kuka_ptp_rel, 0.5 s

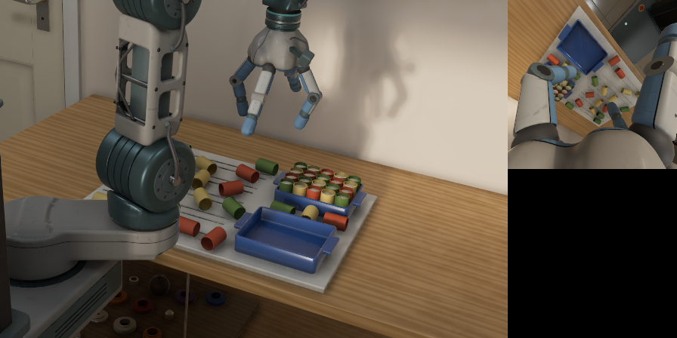R joints 61 -42 -5 101 1 84 -110, 425 -243 276, 0 0 -100, 0 100 0, 85, tips 0 -50 158, 124 0 138, 0 54 158, -124 0 138. Torso joints 536. Base. Camera -736 -620 764, 85 29 -44, 37 -93 9

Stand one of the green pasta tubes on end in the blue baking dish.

PTP_REL {A1 -1.62, A2 -1.98, A3 2.42, A4 3.09, A5 6.17, A6 -6.40, A7 -2.90}
GRIP(40.8)
SET_thumb({thumb_x 0.0, thumb_y 19.6, thumb_z 0.1})
SET_middle({middle_x 0.0, middle_y -18.8, middle_z 0.1})
